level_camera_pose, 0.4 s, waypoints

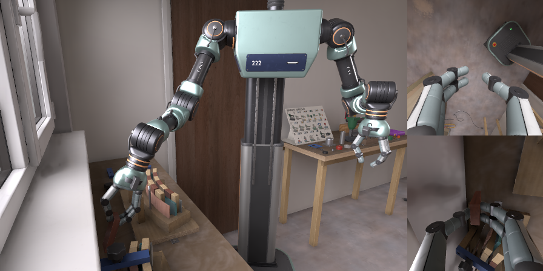R -242 386 615, -38 90 -21, 78 44 44, 12, tips 0 -14 144, 12 15 146, -12 15 147. L 566 303 825, 0 100 0, -61 -1 80, 23, tips 0 21 145, 12 -19 146, -12 -19 146. Base. Camera 1320, 0 25 97, 100 1 0
R439597404462590479578544544012t500500500i500500500m500500500 L641576456500600500439499580023t500500500i500500500m500500500 B500500500

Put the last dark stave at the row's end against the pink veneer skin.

R444593409461592497592540506000t500514494i500487495m500486495 L641576456499600500439499580024t500501500
